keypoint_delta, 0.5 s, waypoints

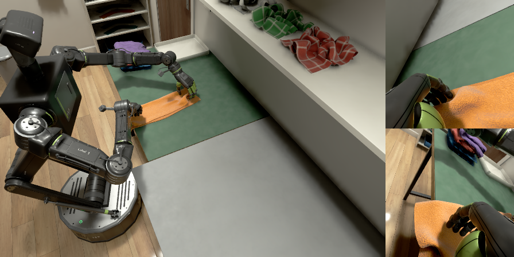R -310 968 894, 0 100 3, 2 -3 100, 51, tips 15 14 124, 21 79 125, 4 80 125, -13 80 121, -28 81 109. L -39 971 1080, 2 100 -2, -84 3 54, 56, tips 15 -11 124, 21 -82 125, 4 -82 125, -13 -83 122, -27 -85 109. Base. Camera 1803, 0 76 65, 100 0 0

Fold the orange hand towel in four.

R501499498499501495499501504t500500500i500500500m500500500r500499501l500500500 L503499498503500498496500502t500501500i500500500m500500500r500500500l500500500
